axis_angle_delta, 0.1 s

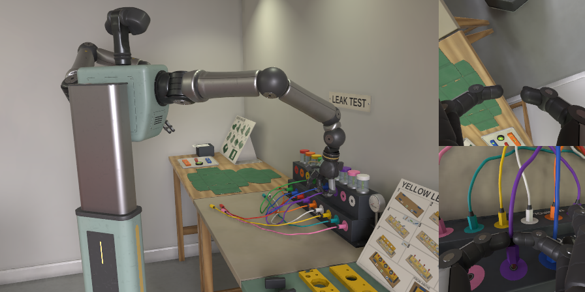R 236 -722 135, 14 17 -97, 79 57 22, 2, tips 0 -11 129, 23 77 146, 0 9 130, -23 77 146. L 433 120 318, 0 0 -100, -10 100 0, 20, tips 0 20 129, 23 -103 129, 0 -18 131, -23 -102 129. Base. Camera -1258 -883 628, 91 35 -20, 35 -94 -4

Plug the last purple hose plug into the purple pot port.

right position: 0.3 -0.3 -0.2; gripper: 0.0; thumb: 0.0 0.6 -0.3; index: 0.0 0.0 0.0; middle: 0.0 -1.0 -0.6; ring: 0.0 -0.1 0.0
left position: -0.1 0.0 0.0; gripper: 2.0; thumb: 0.0 0.0 0.0; index: 0.0 0.0 0.0; middle: 0.0 -0.1 0.0; ring: 0.0 0.0 0.0
base: 0.0 0.0 0.0
